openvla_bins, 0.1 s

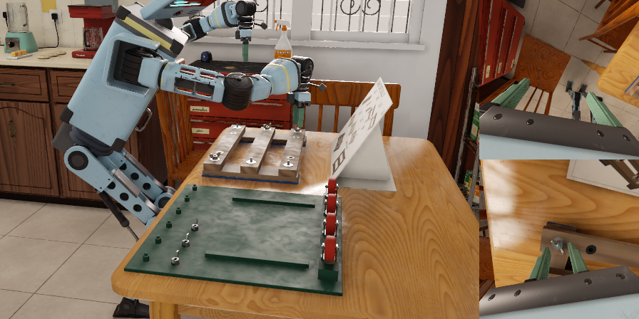R 217 -138 1902, -1 94 33, 25 32 -91, 34. L 25 -460 2280, -1 94 33, 2 33 -94, 110. Base. Camera 1338, 2 -94 -33

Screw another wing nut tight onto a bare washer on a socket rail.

124 124 117 128 125 127 79 128 128 128 128 128 128 255 128 128 128
